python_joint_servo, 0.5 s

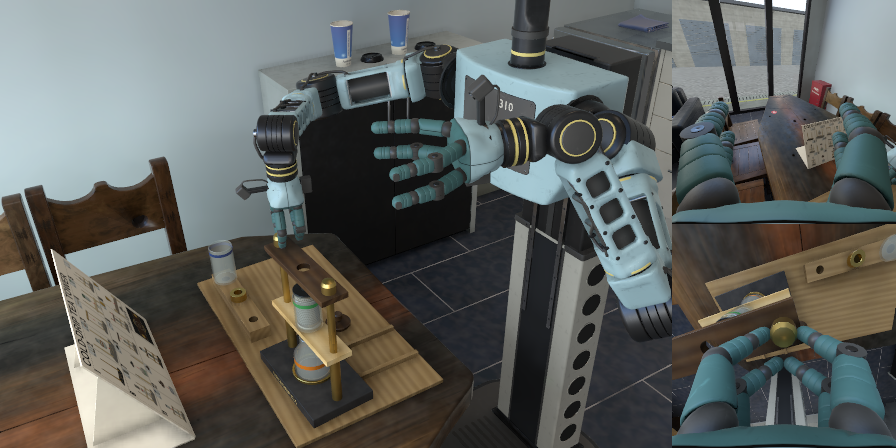R joints 77 36 -74 93 80 -99 159, 503 -145 316, 0 0 -100, -25 -97 0, 25, tips 18 -21 131, 19 20 131, -19 8 127, -19 -8 128. L joints 30 47 14 131 -119 67 -76, 518 271 645, 93 -37 -7, -37 -93 2, 112, tips 19 66 131, 19 -66 131, -19 -66 131, -19 66 131. Torso joints 756. Base. Camera 900 886 992, -38 -77 -51, -88 47 -6
right.servo_j([1.347, 0.626, -1.291, 1.622, 1.393, -1.726, 2.779])
right.gripper.move(0.025)
right.move_thumb(0.018, -0.021, 0.131)
right.move_index(0.019, 0.020, 0.131)
right.move_middle(-0.019, 0.008, 0.127)
right.move_ring(-0.019, -0.008, 0.128)
left.servo_j([0.523, 0.826, 0.244, 2.289, -2.084, 1.167, -1.320])
left.gripper.move(0.112)
left.move_thumb(0.019, 0.066, 0.131)
left.move_index(0.019, -0.066, 0.131)
left.move_middle(-0.019, -0.066, 0.131)
left.move_ring(-0.019, 0.066, 0.131)
torso.move(0.756)
base.move(0.000, 0.000, 0.000)

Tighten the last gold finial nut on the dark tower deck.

right.servo_j([1.379, 0.671, -1.333, 1.622, 1.420, -1.695, 1.793])
right.gripper.move(0.035)
right.move_thumb(0.018, -0.025, 0.132)
right.move_index(0.019, 0.026, 0.131)
right.move_middle(-0.019, 0.024, 0.131)
right.move_ring(-0.019, -0.025, 0.131)
left.servo_j([0.519, 0.824, 0.246, 2.290, -2.085, 1.165, -1.322])
